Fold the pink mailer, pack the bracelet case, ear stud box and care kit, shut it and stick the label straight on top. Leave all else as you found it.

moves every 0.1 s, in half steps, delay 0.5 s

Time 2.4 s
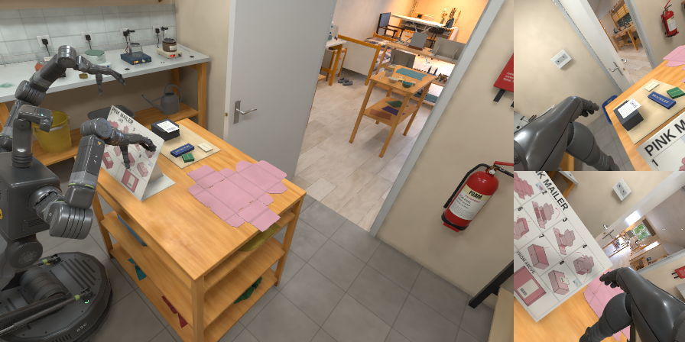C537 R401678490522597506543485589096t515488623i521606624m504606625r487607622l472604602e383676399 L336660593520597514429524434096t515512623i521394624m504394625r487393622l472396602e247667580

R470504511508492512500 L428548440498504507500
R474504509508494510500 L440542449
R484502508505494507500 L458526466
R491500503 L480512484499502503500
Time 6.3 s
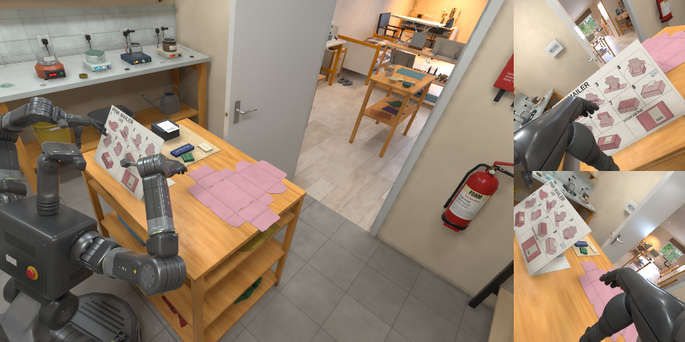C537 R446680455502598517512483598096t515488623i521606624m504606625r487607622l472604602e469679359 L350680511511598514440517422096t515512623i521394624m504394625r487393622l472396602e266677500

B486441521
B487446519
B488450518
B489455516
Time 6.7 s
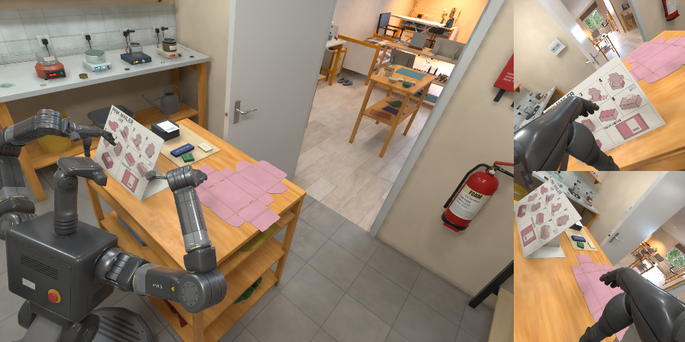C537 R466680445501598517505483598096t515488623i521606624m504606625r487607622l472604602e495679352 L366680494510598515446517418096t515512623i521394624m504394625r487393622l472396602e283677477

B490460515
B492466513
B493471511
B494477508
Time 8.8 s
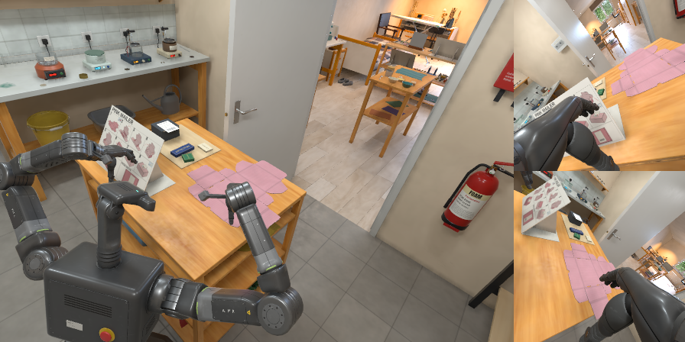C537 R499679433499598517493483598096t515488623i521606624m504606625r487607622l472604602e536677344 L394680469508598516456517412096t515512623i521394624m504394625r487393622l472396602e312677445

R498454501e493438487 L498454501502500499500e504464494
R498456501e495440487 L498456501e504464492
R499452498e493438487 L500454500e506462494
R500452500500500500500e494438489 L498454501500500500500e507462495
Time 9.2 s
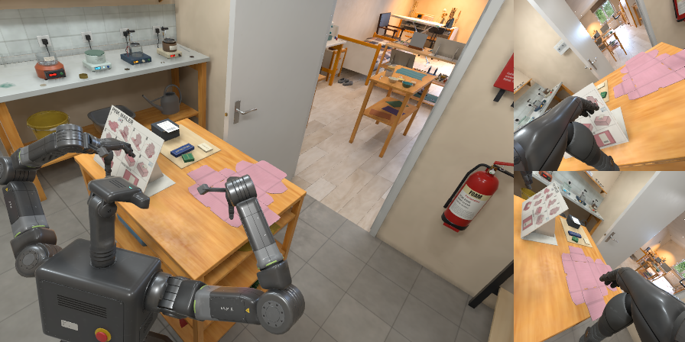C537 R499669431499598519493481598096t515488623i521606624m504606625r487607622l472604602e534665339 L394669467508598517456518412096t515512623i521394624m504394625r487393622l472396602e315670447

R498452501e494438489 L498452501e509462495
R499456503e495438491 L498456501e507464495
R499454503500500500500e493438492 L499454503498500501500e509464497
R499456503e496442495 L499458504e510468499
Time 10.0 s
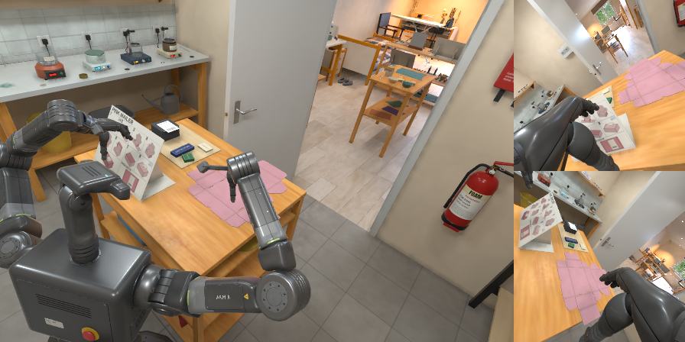C537 R499651432499598518493482598096t515488623i521606624m504606625r487607622l472604602e531640335 L394651468508598517456519412096t515512623i521394624m504394625r487393622l472396602e318656445

Le503504503
hold
hold
hold
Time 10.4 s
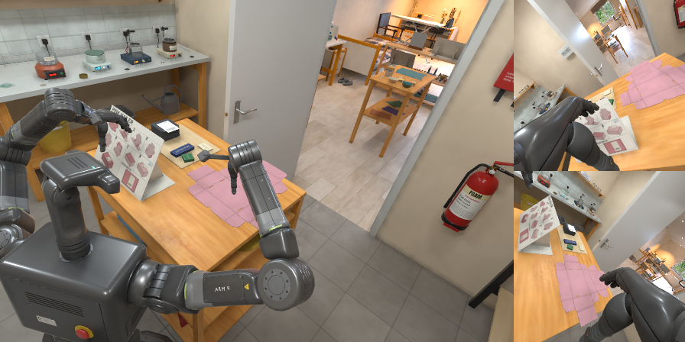C537 R499645432499598517493483598096t515488623i521606624m504606625r487607622l472604602e531631334 L394645469508598516456518412096t515512623i521394624m504394625r487393622l472396602e319652445

R499496498
R506496500501502502500
R518494502504504505500
R535492503505506509500e509518490
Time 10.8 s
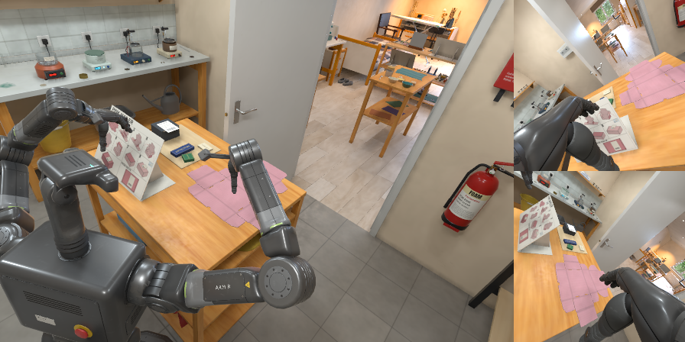C537 R499645433499598517493483598096t515488623i521606624m504606625r487607622l472604602e531632335 L394645469508599515456517412096t515512623i521394624m504394625r487393622l472396602e320653445

R549490502508508510500e512526487 L500498500
R566490502511510513500e516534484
R580494504512512517500e520546485
R592500504513512519500e523554486
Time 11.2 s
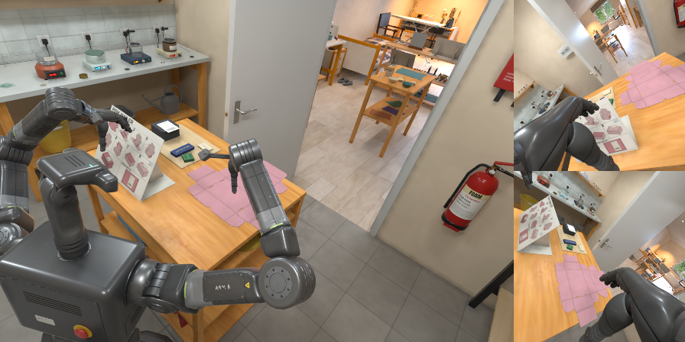C537 R500645433498598518494482598096t515488623i521606624m504606625r487607622l472604602e532633334 L394645469508599515456517412096t515512623i521394624m504394625r487393622l472396602e320653445

R603508504514514521500e524562490
R613520507514514523500e525568493
R617534512513514525500e526576502
R617552519513514525500e527580510
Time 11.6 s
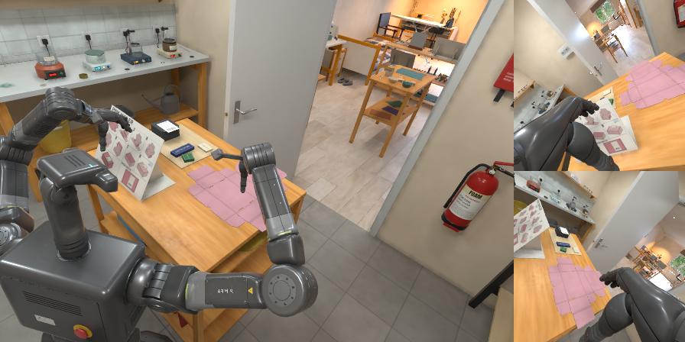C537 R511643434492597524501476597096t515488623i521606624m504606625r487607622l472604602e535639332 L394645469508599515456517412096t515512623i521394624m504394625r487393622l472396602e320653445

R611568527511514526500e526584519
R602584538509512525500e524586532
R589600549505508521500e522582545
R571610564503504520500e516580558
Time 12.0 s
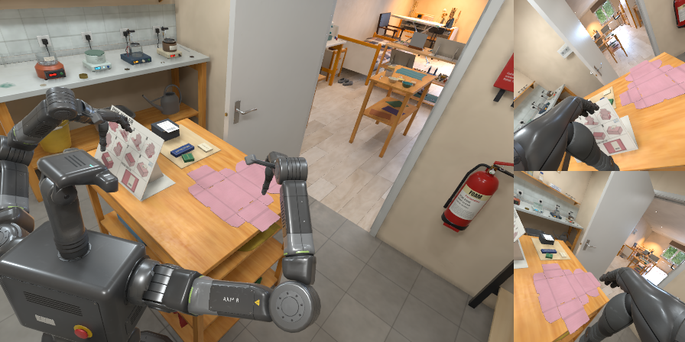C537 R531646436480592534514469594096t515488623i521606624m504606625r487607622l472604602e540652331 L395645469508599515456517412096t515512623i521394624m504394625r487393622l472396602e320653445

R552618577500502517500e514574569
R529620589496500512500e508566582
R509614599496496506500e502554590
R488608606494492502500e497538594
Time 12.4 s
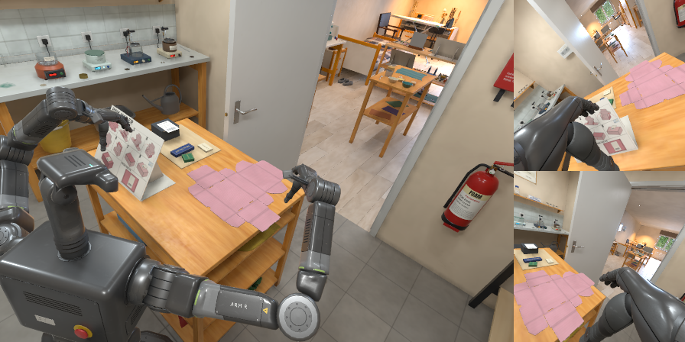C537 R552660442467584542527466590096t515488623i521606624m504606625r487607622l472604602e545669336 L395645469508598515456517412096t515512623i521394624m504394625r487393622l472396602e320653445

R474598609492490496500e492524598
R462586609490488489500e485516603
R454570605490488484500e480504600
R450554600491488480500e477492597
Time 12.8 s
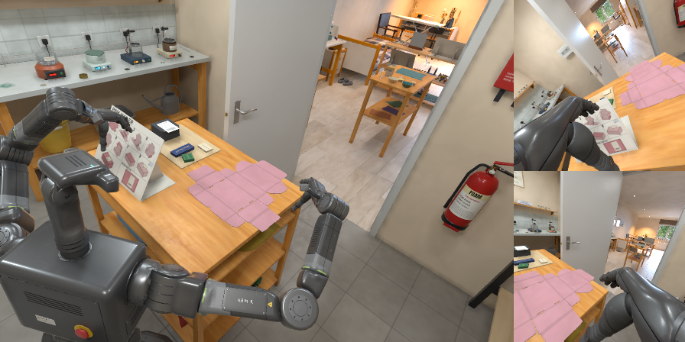C537 R561683457458581541531470590096t515488623i521606624m504606625r487607622l472604602e546682352 L395645469508599515456517412096t515512623i521394624m504394625r487393622l472396602e320653445

R451538591493488475500e475482591
R457524583494488470500e470476585
R462510575493488468500e466470580
R467498564495490468500e469466568
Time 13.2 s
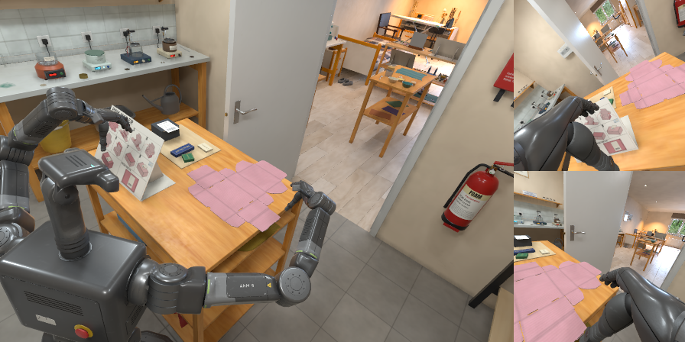C537 R556702478457584533523475594096t515488623i521606624m504606625r487607622l472604602e543686372 L395645470508599515456517412096t515512623i521394624m504394625r487393622l472396602e320653445

R473490556496492470500e469462557
R479482548498492471500e471464550
R484478539499494473500e473468543
R490476531500494477500e476472534
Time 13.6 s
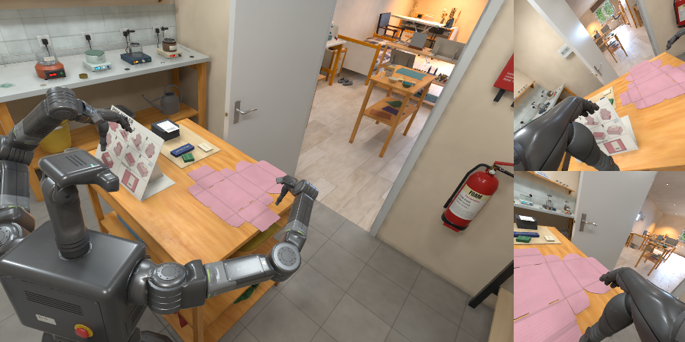C537 R548711496469592525511477597096t515488623i521606624m504606625r487607622l472604602e537682389 L395645469508599515456517412096t515512623i521394624m504394625r487393622l472396602e320653445

R493478523500496481500
R495482517499498485500
R494486508
R499492503501500496500
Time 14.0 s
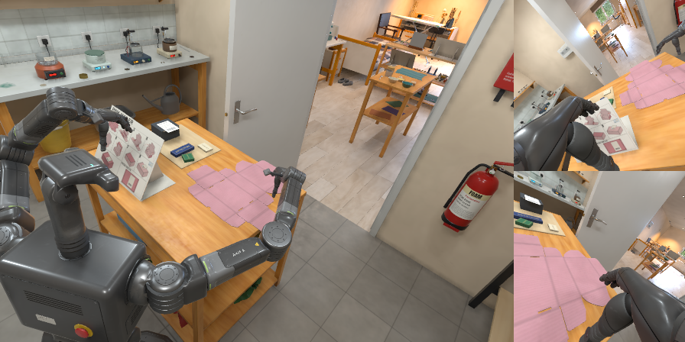C537 R544709507487597521500479598096t515488623i521606624m504606625r487607622l472604602e532675399 L395645469508599515456517412096t515512623i521394624m504394625r487393622l472396602e320653445

hold
hold
hold
R495500498 L513486514e509478497
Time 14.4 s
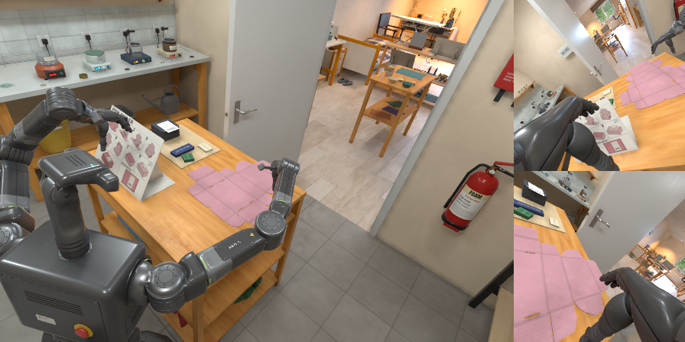C537 R543706511498598520496479598096t515488623i521606624m504606625r487607622l472604602e529671403 L394645469508599515456517412096t515512623i521394624m504394625r487393622l472396602e320653445

R495504498 L532472531502498499500e518454492
R497510497 L555462549503498501500e537446496
R501514497 L569460558504496501500e563452505
R501514497 L581468567504496501500e583462513
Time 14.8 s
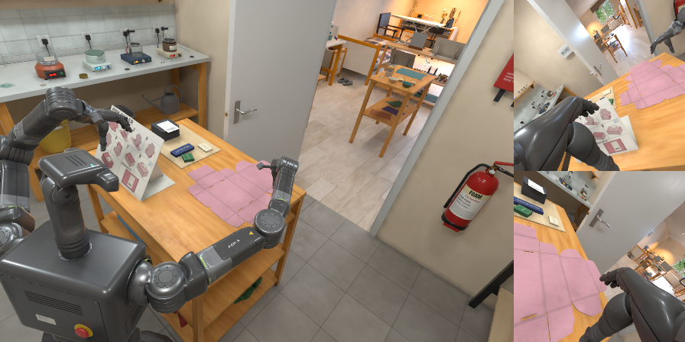C537 R543706512499598521495479598096t515488623i521606624m504606625r487607622l472604602e529671403 L395645469508599515456517412096t515512623i521394624m504394625r487393622l472396602e320653445

R499514498 L584480570507496502500
R497514499 L586498570509496501500
R497514497 L584512566511494500500
R497514497 L581530563511494500500
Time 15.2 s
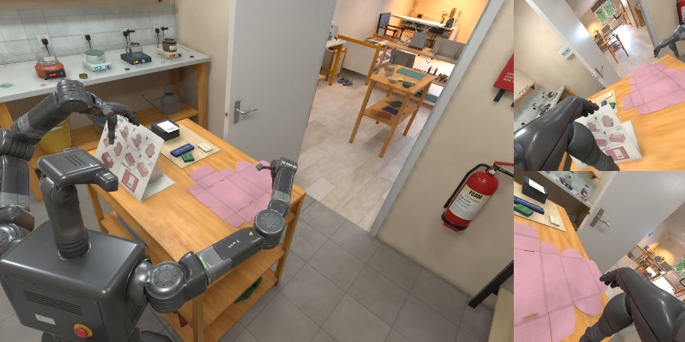C537 R543708511499598521495479598096t515488623i521606624m504606625r487607622l472604602e529672403 L404639478507598516457518411096t515512623i521394624m504394625r487393622l472396602e327644445

R497512497 L577546562511494500500
R495512498 L572562560511496502500
R496514499 L565572558511496502500
R497514499 L556582552511496502500e545536514
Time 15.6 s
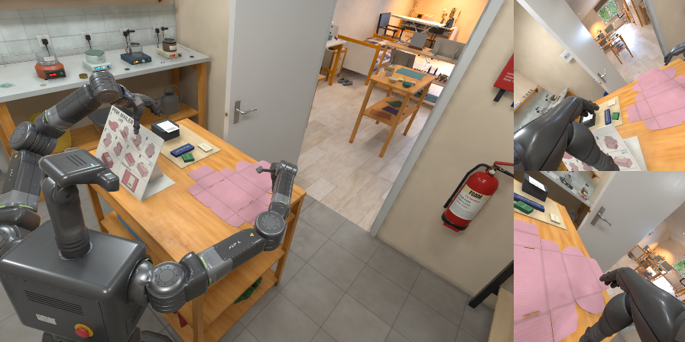C537 R543711512499598521495479598096t515488623i521606624m504606625r487607622l472604602e529674402 L420638492505598520459521411096t515512623i521394624m504394625r487393622l472396602e344640448

R497514497 L549588549509496501500
R497512497 L542594547509498501500
R497514497 L535598545507500502500
R497514499 L530600543507500502500
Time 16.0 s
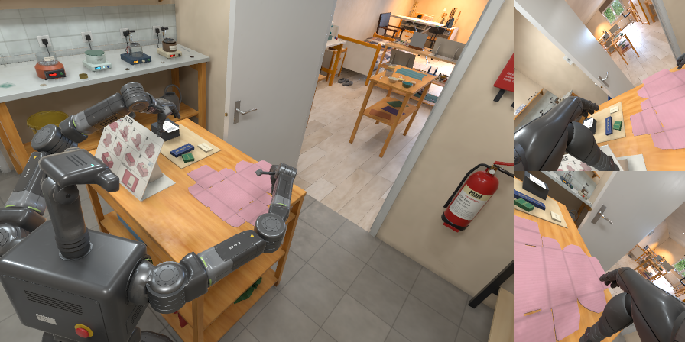C537 R543715512499598521495479598096t515488623i521606624m504606625r487607622l472604602e529675402 L436650506502596528462526411096t515512623i521394624m504394625r487393622l472396602e356645451

R495516498 L525602542505500502500
R495514498 L520602540505500502500e526550508
R497514497 L516602539505502502500e521548505
R497512497 L511602538505502502500e523558505
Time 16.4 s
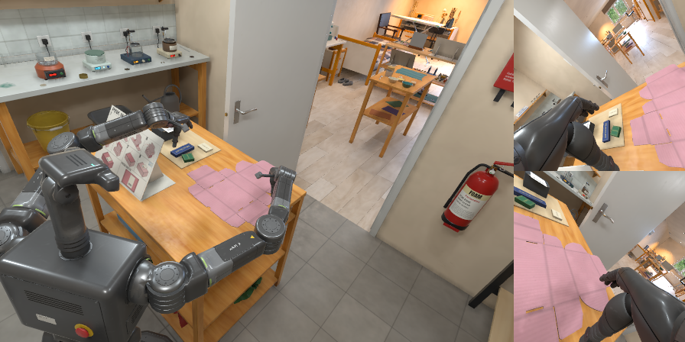C537 R543718512499598521495479598096t515488623i521606624m504606625r487607622l472604602e529677402 L444666515500595532463530412096t515512623i521394624m504394625r487393622l472396602e362653453

R497514497 L509606537503502503500
R497514499 L504606537501502504500
R497514499 L502606535501504504500
R497512499 L499604534503504503500
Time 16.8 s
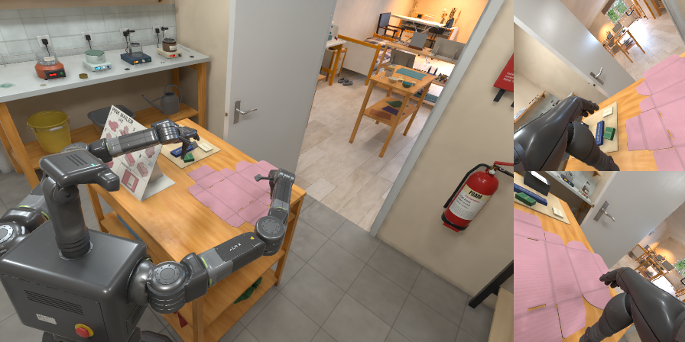C537 R543721512499598521495479598096t515488623i521606624m504606625r487607622l472604602e529679402 L448687523498594535462531413096t515512623i521394624m504394625r487393622l472396602e367663455

R497512497 L496598531503504501500
R497512497 L495580523501504502500
R497514497 L493562517501502502500
R497520497 L496544508
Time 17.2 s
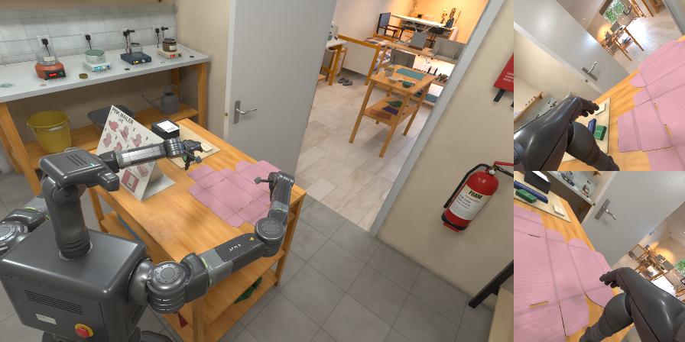C537 R543725512499598521495479598096t515488623i521606624m504606625r487607622l472604602e529680402 L450708531496593536459531414096t515512623i521394624m504394625r487393622l472396602e371675455

R497524497 L498534501
R497528497e494510506 L497530499e508512497
R497528499 L497528499
R497516499 L497516499
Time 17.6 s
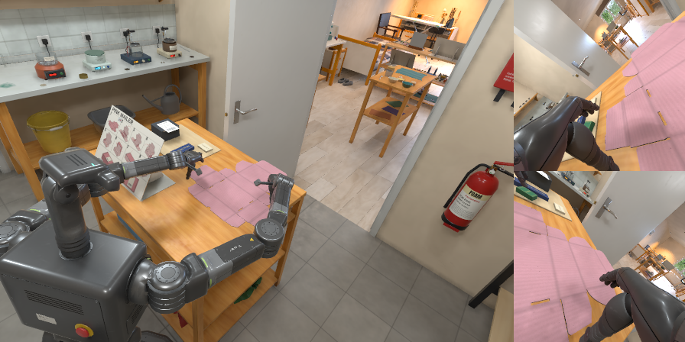C537 R543728512499598521495479598096t515488623i521606624m504606625r487607622l472604602e529682402 L449725536495593536457531415096t515512623i521394624m504394625r487393622l472396602e374684454

L497506497
hold
hold
hold
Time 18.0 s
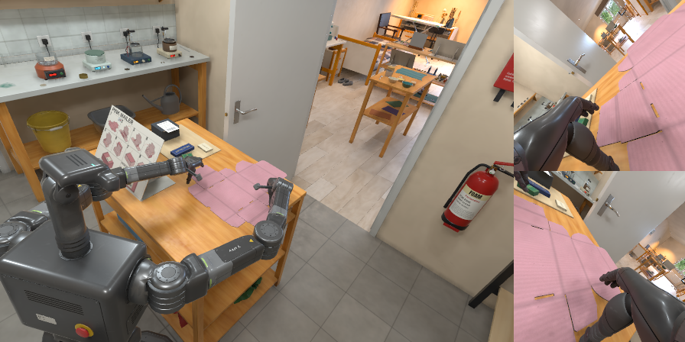C537 R543734512499598521495479598096t515488623i521606624m504606625r487607622l472604602e529684403 L449731537495593537457531415096t515512623i521394624m504394625r487393622l472396602e375687453

R496502501 L506500500
R494502502 L515498501
R485502501 L521498493
R475502494 L517498483500500500500t502500500
R467500480t503502501 L512500466496500501500
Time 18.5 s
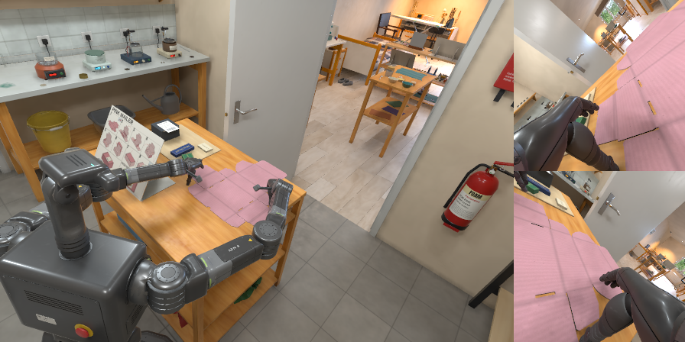C537 R543734512499598521495479598096t515488623i521606624m504606625r487607622l472604602e528684403 L449732537495593537457531415096t515512623i521394624m504394625r487393622l472396602e375688453

R465500461t505502501 L506502451492500503500
R475502445t507502501 L497502442492500503500t505501500
R480502437t509502501 L489502438492500503500
R487502433t510501501 L481504441492500503500t509500501e463496509
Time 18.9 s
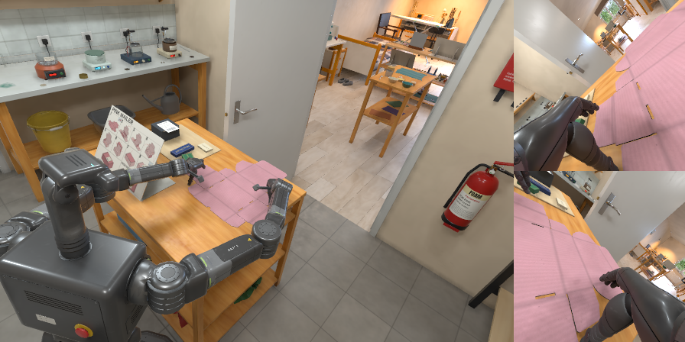C537 R542734512499598520495480598096t512486622i521606624m504606625r487607622l472604602e528684403 L452732536495593536457531415096t514513623i521394624m504394625r487393622l472396602e379688452

R489504432t511499501 L478504442492498503500t509499501
R491504431 L476504443494498502500t509499501
R489504432t508498500 L474504439t508499501
R484504431e522490437 L476504438498500501500
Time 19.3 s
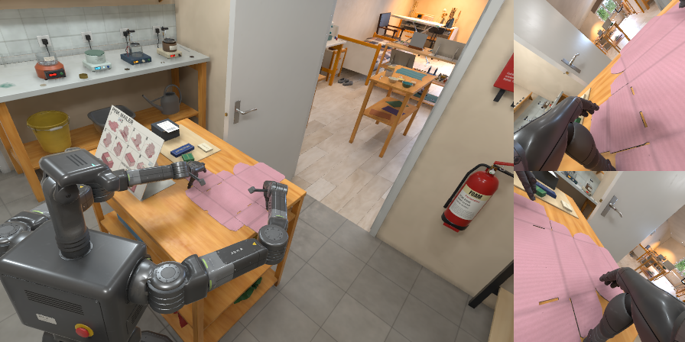C537 R537734505500598521495479598096t510489623i521606624m504606625r487607622l472604602e535682393 L453733528493594533456526414096t510513622i521394624m504394625r487393622l472396602e374688454

R481504433e519490440 L476502438498500501500
R477506434t503497499e516492442 L478504438t504500500
R476508436 L479504435
R471510436t502497499 L481504434t503502499
